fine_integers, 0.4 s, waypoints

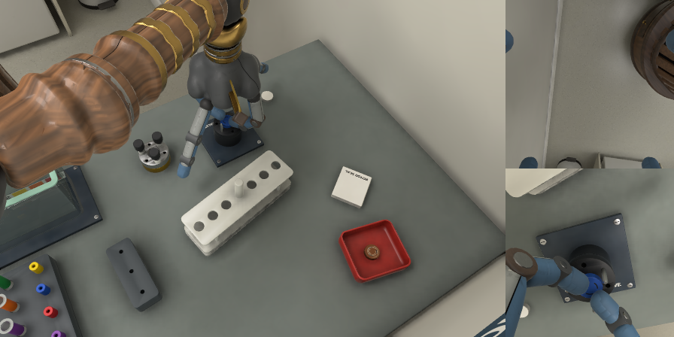R 623 -123 58, 0 0 -100, -90 45 0, 10, tips 0 -15 162, 146 0 157, 0 15 162, -146 0 158. L 467 357 109, 0 0 -100, 0 -100 0, 195, tips 0 110 179, 110 0 179, 0 -110 179, -110 0 179. Base. Camera 688 -595 688, -1 50 -86, 100 6 2
62287,-12298,5821,16538,-26710,46,1024,0,-1508,16196,14563,12,15735,25,1476,16196,-14597,-8,15766,46714,35696,10950,31367,1,4,19540,0,10975,17883,10985,0,17878,-1,-10982,17879,-10983,0,17879,0,0,0

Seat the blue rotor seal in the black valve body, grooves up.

62328,-12322,5122,16529,-26700,53,1636,0,-1816,16462,14572,12,15724,-75,1812,16492,-14589,-9,15779,46750,35704,10930,31375,1,15,19540,0,10976,17883,10985,0,17878,-1,-10982,17880,-10983,0,17879,-2,6,0
